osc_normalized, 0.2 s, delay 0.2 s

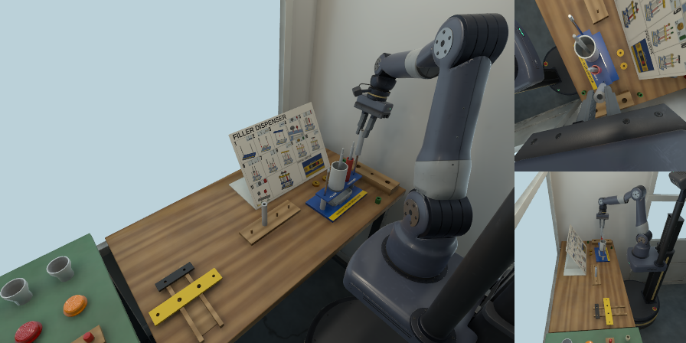R 399 -211 268, 3 25 -97, 99 -11 0, 19. Base. Camera -39 610 778, 62 -49 -62, -64 -77 -3

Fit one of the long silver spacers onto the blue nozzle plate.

[0.004, -0.001, -0.196, 0.000, 0.000, 0.000, 0.84, 0.000, 0.000, 0.000]
